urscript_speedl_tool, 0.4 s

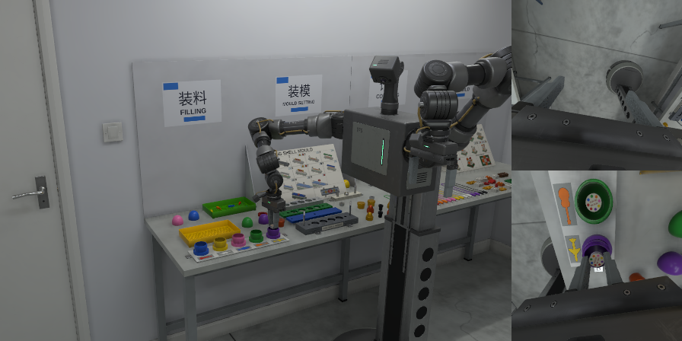R 74 793 1875, 0 100 0, -60 0 80, 25. L 448 373 1131, 0 100 0, -43 0 91, 110. Base. Camera 1660, 0 28 96, 100 0 0

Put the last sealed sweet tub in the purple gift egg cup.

speedl(in_tool([0.001, 0.000, 0.009, 0.00, 0.00, 0.00]), a=5) # right
rq_move(202) # right
speedl(in_tool([0.000, 0.000, 0.000, 0.00, 0.00, 0.00]), a=5) # left
rq_move(0) # left
set_base([0.000, 0.000, 0.000])
